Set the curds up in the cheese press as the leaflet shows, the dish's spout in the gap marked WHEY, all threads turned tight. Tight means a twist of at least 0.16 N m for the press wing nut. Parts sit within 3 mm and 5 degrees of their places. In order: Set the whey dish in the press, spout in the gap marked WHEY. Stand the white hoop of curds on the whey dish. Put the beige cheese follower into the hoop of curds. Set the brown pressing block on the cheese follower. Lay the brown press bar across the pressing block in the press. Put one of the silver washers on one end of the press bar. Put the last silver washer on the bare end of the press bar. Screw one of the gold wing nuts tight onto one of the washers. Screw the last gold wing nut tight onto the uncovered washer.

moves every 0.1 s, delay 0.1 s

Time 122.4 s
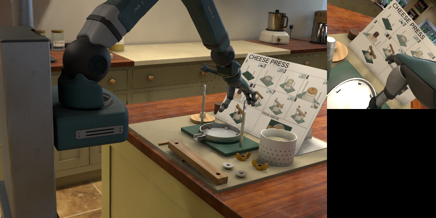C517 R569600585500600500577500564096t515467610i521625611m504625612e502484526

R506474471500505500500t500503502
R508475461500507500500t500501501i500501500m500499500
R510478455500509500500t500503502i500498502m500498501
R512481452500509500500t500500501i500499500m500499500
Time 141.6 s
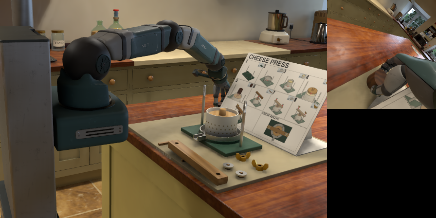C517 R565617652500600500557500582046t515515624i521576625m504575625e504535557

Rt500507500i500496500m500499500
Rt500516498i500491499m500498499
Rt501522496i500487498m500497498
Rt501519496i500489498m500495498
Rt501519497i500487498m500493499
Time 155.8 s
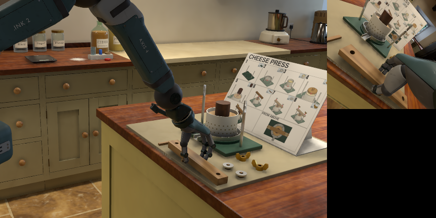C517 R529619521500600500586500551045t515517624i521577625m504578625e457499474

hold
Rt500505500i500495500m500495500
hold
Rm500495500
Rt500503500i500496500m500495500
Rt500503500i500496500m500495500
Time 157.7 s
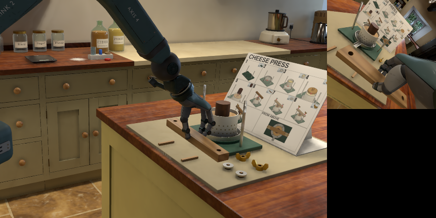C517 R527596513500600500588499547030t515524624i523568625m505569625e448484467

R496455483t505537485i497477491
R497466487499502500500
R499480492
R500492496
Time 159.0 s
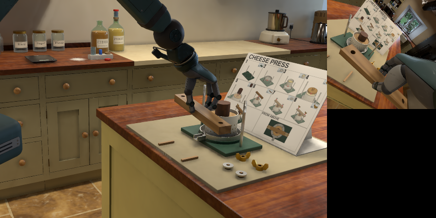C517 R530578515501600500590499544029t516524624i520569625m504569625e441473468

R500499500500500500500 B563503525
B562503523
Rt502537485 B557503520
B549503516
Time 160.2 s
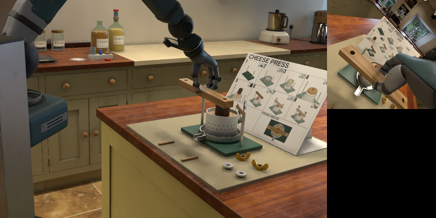C517 R537578566501600500585499552029t515524624i520569625m504569625e453473511

hold
R503493501 B500500500
R508488504
R518484509
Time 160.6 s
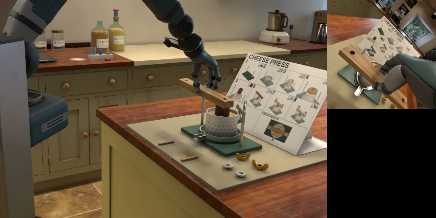C517 R537577567501600500585499552029t515524624i520569625m504569625e453473511

R528484513499500500500
R535488516499499500500
R534494517499499500500
R525502512
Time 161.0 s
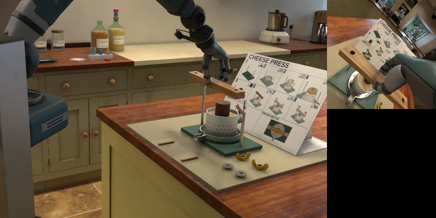C517 R547571572500600499585500553029t515524624i520569625m504569625e458477514

R514507506
R506506502500500499500
hold
R500500500
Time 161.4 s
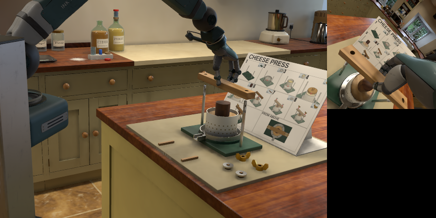C517 R554573575500600498585501553029t515524624i520568625m504569625e463483517

hold
hold
R500499500
R500502500
R500506500
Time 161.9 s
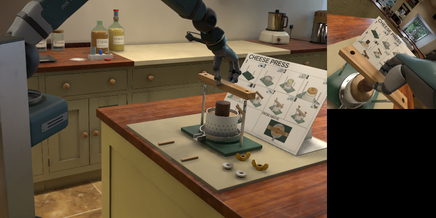C517 R555573575501600498585500553029t515524624i520568625m504569625e463483517

R500511501500500501500
R500512501
R500512500
R500511499
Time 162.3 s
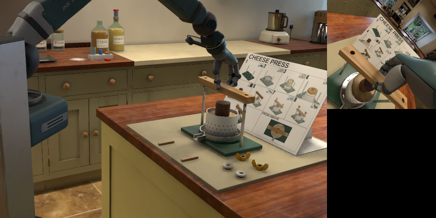C517 R555577575500600498585501553029t515524624i520568625m504569625e465484518

R500511499
R500512500
R500512500
R499511500
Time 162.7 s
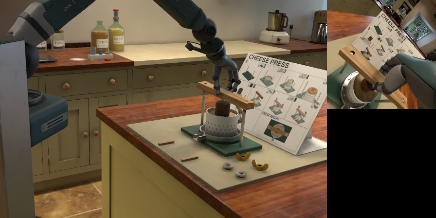C517 R555582575500600498585501553029t515524624i520568625m504569625e466486518

R499508499
hold
hold
R500500500t502537485m500487496
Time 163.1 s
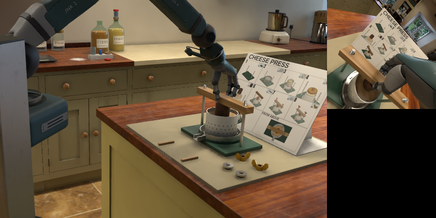C517 R555586575500600498585501553029t515524624i520568625m504569625e467487519

hold
Rt501520495i501488497m500493498
R500501500t501500500i500499500m501500500
R500500500t501498500i500502500m501502500
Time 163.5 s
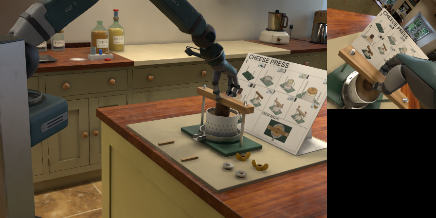C517 R555586575500600498585501553030t515524624i520569625m503569625e467487519

R500499500t500496500i499504500m501504500
R500494499t500491500i500510500m500509500
R499487498500500500500t500491500i501510500
R495481490500501500500t500495500i501505500m500505500
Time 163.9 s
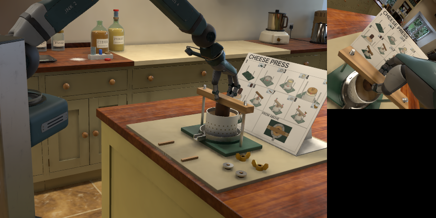C517 R555585575500600498585501553040t515519624i520574625m504574625e467487519

R490479478500503500500t500499500i501500500m500501500
R484486466500505500500t500501500
R481497458500506500500
R482508454500506500500t500501500
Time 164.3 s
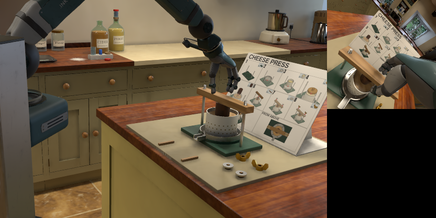C517 R551578567500600499587501550050t515514624i521578625m504579625e461480514

R485515453500507500500
R491522454500508500500
R498528457500508500500
R505534461500508501500
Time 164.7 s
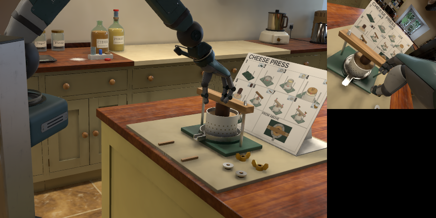C517 R544583548500600500591500541049t515515624i521578625m504578625e457474506

R510537464500507501500
R513538466500507500500
R514539466500507500500
R514538468500507500500
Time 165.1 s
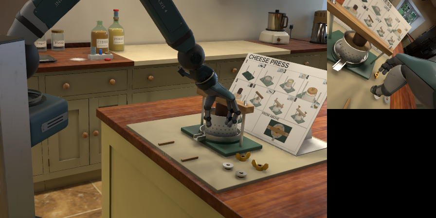C517 R547598534500600500595500531049t515515624i521578625m504578625e465479503

R513536469500506499500
R511530474500505499500
R508523480500504500500
R505514488
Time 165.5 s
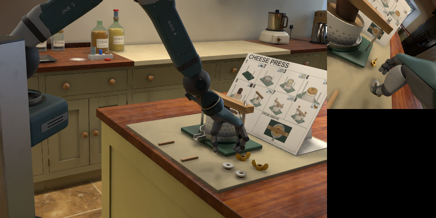C517 R553613522500600500597500522048t515515624i521578625m504578625e475488501

hold
R500500498500500499500
hold
hold
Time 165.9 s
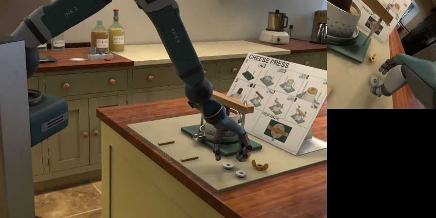C517 R554616519500600500598500520048t515515624i521578625m504578625e478491500

R500507500t500505500i500495500m500495500
R499514500
R499516500t500505500i500495500m500495500
R500513500t500504500i500495500m500495500
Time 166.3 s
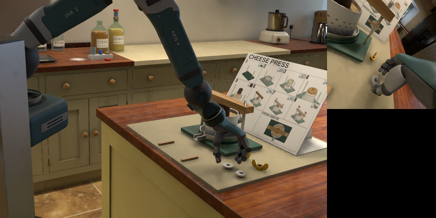C517 R554619519500600500598500520042t515518624i521575625m504575625e479493500

R500508500t500504500i500495500m500495500
Rt500504500i500495500m500495500
Rt500504500i500495500m500495500
Rt500504500i500495500m500495500
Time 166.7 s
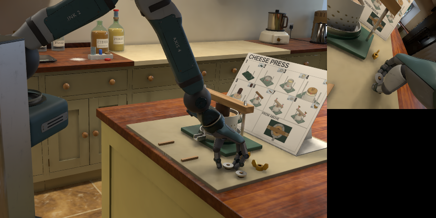C517 R554623519500600500598500520032t516522624i521569625m504569625e481495500

Rt500504500i500495500m500495500
Rt499500500i501500500m500495500
Rt500504499i500498499m500499499
Rt500509498i500495499m500498499
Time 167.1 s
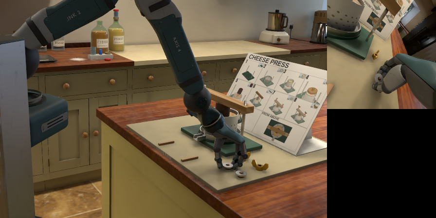C517 R554623519500600500598500520026t515524625i521565626m504564626e481495500

R499499501t501511497i499494498
R498492504m500497499
R496483509500498500500i499494498m500495498
R492473519500496500500i500494499
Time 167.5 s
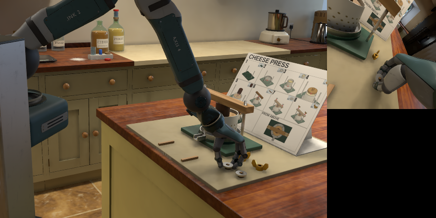C517 R553622519500600500598500520023t516526624i521564625m504565626e480494500

R488467529500494500500
R486463536500493500500
R484463540500492501500t500510498
R484463541500492501500t500511498i499493498
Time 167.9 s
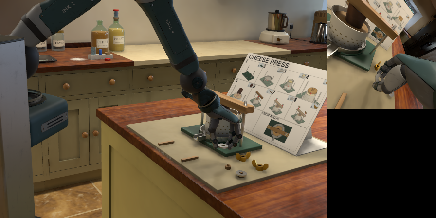C517 R549609530501600500596499528023t516526624i521564625m504565625e472485504

R484463541500491500500t500513498m501495498
R485464542500491500500
R486466544500491500500t501513497
R489469548500491501500m500494498
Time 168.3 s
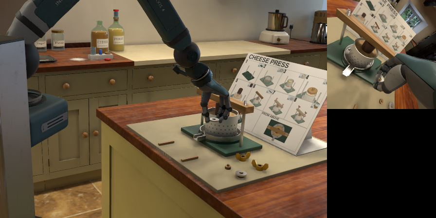C517 R543594546501600500592500540023t515526624i521564625m504565625e462478507

R493472551500491500500
R497477553500492500500
R499480554501492500500
R500482555500492500500
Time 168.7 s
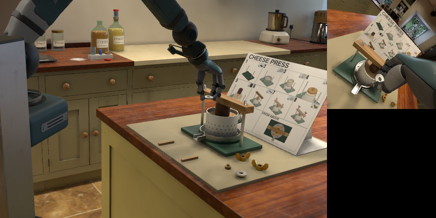C517 R540582566500600500586500551022t516527624i521564625m504565625e457476512

R501484556500492500500
R501488554500493500500
R501495550501494500500
R500505536501495500500
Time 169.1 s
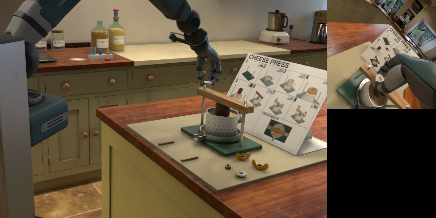C517 R541575588500600499580501560022t516527624i521564625m504565625e458481521

R500513520
R499511508
hold
hold
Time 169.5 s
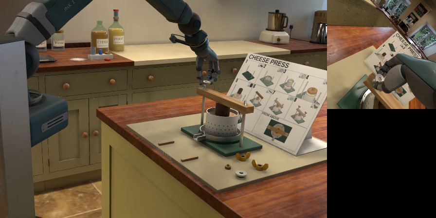C517 R541579598500600500577501564022t516527624i521564625m504565625e461486527

hold
R499503500500499499500
R498506501501498498500t499512497i500492498
R498509501
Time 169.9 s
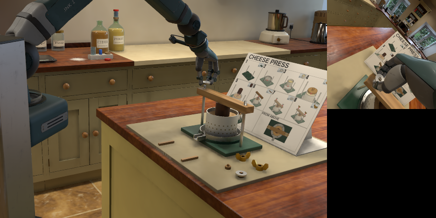C517 R541579598500600500577500564022t516527624i521564625m504565625e461486527

R499509500
R500506499500500500500
hold
R500500500
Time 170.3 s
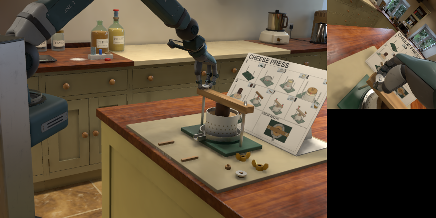C517 R541582599502600501576498565022t515527624i521563625m504565625e461487527

hold
Rt501509497i500495498m500495498
R500501500t500503499i500498499m500498499
Rt500499500i500501500m500501500
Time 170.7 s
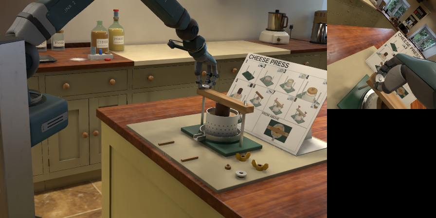C517 R541582599502600501576498565023t515526624i521563625m504565625e461487527

R500499500t500497500i500504500m500504500
R500496499t500496500i500506500m500506500
R500490497t500488500i500516500m500513500
R499484491500501500500t500491500i500513500
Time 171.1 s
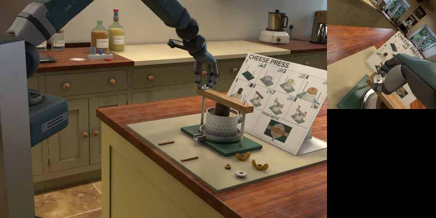C517 R541582598502600501576498565031t515522624i521568625m504570625e461487527

R499484476500503500500t500495500i500508500m500507500
R498490460500505500500
R498499450500507500500
R498506446500508501500
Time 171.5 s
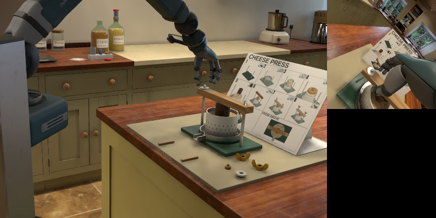C517 R540577587502600501579498561049t515515624i521579625m504579626e458481521

R498511445499508501500
R499512445499508501500
R502514446500509500500
R505517447500510500500
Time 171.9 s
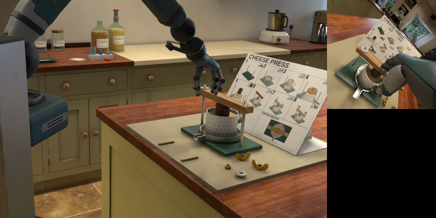C517 R539581565502600500586498551048t515515624i521579625m504579626e455475512

R510521449499510501500
R515524451499509501500
R519526453499509500500
R520529454500510500500
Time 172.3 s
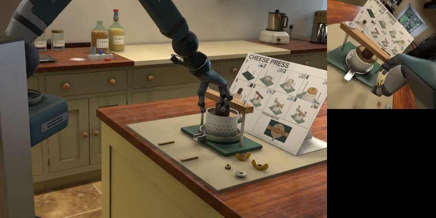C517 R543590545501600500592499539048t515515624i521579625m504579626e458475506

R521529455500510500500
R521529455500509500500
R522529455499509500500
R521528456500509500500
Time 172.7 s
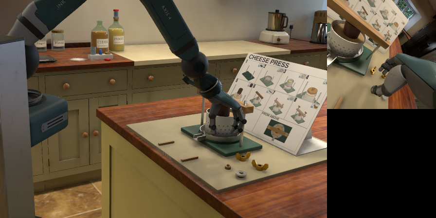C517 R551602527501600500597499525048t515515624i521579625m504579626e468481502

R520528457500509500500
R519526460500508499500
R515521469500506499500
R510515478500504500500
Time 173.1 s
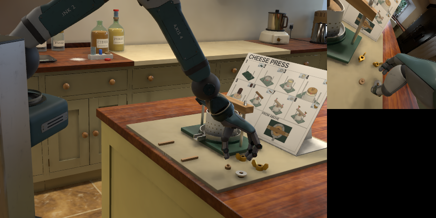C517 R559613510501600500599499514048t515515624i521579625m504579626e477490496

R505507488
hold
hold
hold
R500507500t500505500i500495500m501495500
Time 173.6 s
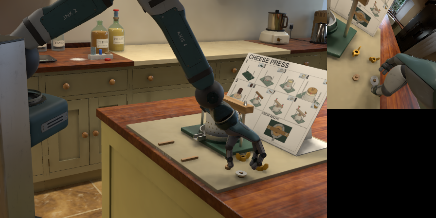C517 R561616506500600500599500511048t515515624i521579625m504579626e480493494

R500514500
R500517501t500505500i500495500m500495500
R500514501t500504500i500495500m500495500
R500509500t500504500i500496500m500495500
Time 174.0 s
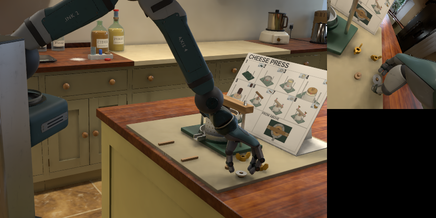C517 R561620506500600500599500511039t515520624i521574625m504574625e482496494

Rt500504500i500496500m500495500
Rt500504500i500496500m500495500
Rt500504500i500496500m500495500
Rt500504500i500496500m500494500
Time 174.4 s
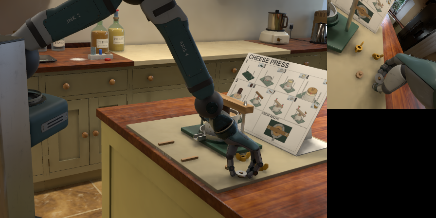C517 R561623506500600500599500511030t515524624i521569625m504568626e483497494

Rt500499500i500495500m500499500
Rt500502500i499500500m500499499
Rt501507498i500498499m500498498
R500499501t501512498i500497499m500496499
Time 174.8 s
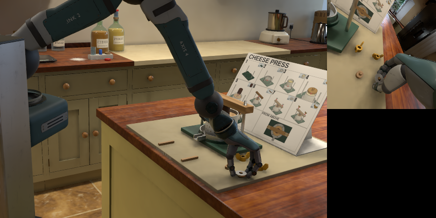C517 R561623506501600500599500511027t515524625i521565626m504565626e483497494

R501492503500499500500i500495499
R502483506
R504473514500497500500t500508498m500495498
R507466522500496500500
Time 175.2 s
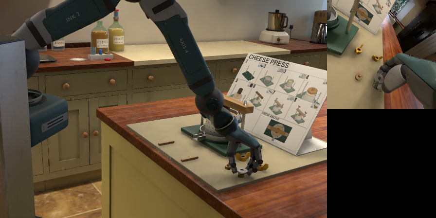C517 R562619508501600500599499512024t515527624i521566625m504566626e482495494

R510460528500495500500
R511459531500495500500
R510459532500495500500
R510459533500495500500
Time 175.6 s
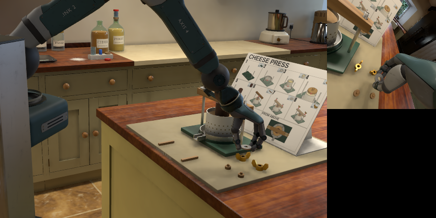C517 R565604518501600500598500518024t515526624i521565625m504565625e476489498

R510459534500495500500
R509461535500494500500
R506463538500494500500
R502466540500494500500
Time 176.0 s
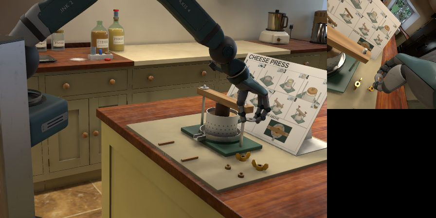C517 R570588531500600500597500526024t515526624i521565625m504565625e472485502

R498473542500494500500
R496482541500494500500
R496498530500495500500
R497509517
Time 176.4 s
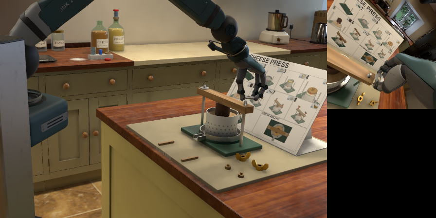C517 R569576548500600500594500535024t515526624i521565625m504565625e469484507

R499510507
hold
R499501501500500500500
R499500500
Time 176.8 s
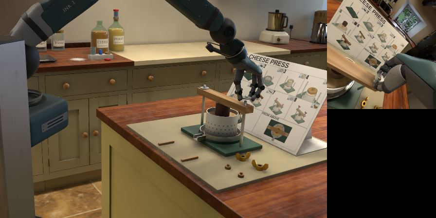C517 R569579552500600500593500537024t515526624i521565625m504565625e470486509

hold
hold
R500503499501501499500
R499505499502502498500
